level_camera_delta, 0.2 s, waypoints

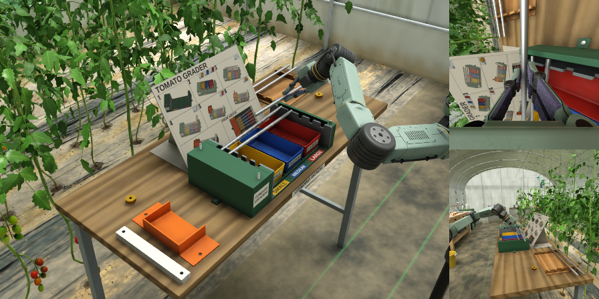R 226 800 1419, -53 75 41, 56 66 -50, 11. Base. Camera 957, 0 59 81, 100 0 0

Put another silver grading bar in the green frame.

R481502449499500501489 B500500500
